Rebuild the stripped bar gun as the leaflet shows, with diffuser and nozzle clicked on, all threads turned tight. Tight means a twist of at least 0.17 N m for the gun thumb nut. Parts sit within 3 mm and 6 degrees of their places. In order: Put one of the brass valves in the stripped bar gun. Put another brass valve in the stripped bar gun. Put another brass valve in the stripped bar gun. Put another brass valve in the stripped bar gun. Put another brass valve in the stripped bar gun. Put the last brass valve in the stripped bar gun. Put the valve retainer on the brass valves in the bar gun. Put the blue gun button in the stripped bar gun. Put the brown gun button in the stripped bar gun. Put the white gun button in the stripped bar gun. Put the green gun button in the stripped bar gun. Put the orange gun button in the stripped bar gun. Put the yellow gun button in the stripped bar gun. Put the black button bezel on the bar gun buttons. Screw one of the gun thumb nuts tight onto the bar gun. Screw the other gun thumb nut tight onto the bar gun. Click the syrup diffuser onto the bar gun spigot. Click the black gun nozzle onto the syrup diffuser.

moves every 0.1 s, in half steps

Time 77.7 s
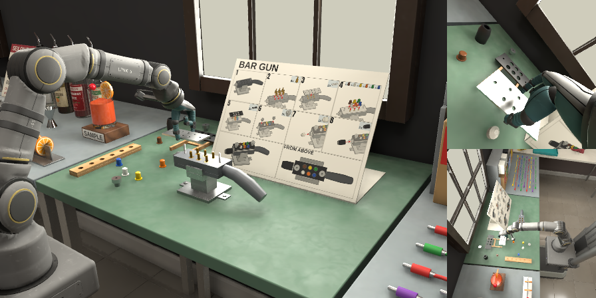C522 R468611555500600500561500579033t513507605i513568605m506537555e405547474

R526438382
R528442380
R531446379
R533450380
R535458379
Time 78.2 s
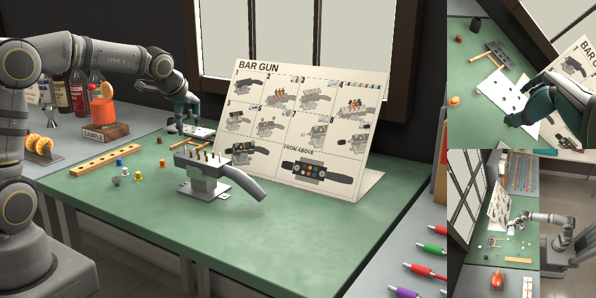C522 R473600533500600499561501579033t513507605i513568605m506537553e402540458

R536464377500500500500
R536476375
R535490379
R530510398502500501500
R523526423
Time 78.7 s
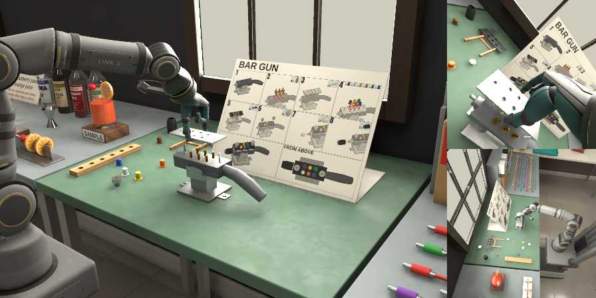C522 R481595506500600500561500579033t513507605i513568605m506537553e398538448

R514526454
hold
hold
hold
hold
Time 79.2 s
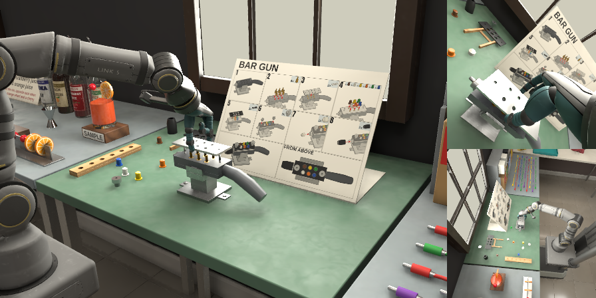C522 R483598500500600500561500579033t513507605i513568605m506537553e398538447

hold
hold
R499500502
hold
hold
